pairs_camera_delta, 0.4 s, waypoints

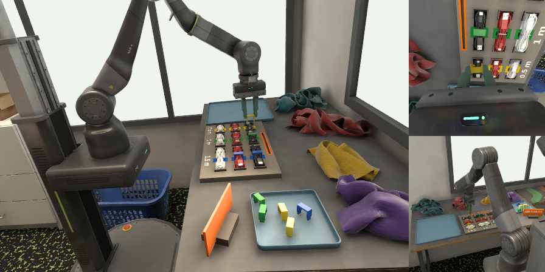R 173 -82 983, 12 90 41, -99 14 -2, 28. Base. Camera 433, -11 -90 -41

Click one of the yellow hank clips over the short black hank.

position x=-1 y=-7 z=+26 rotation rx=+0.5 ry=+6.1 rz=+3.0 grip=-28 | base forward=+0 left=+0 turn_left=+0.0
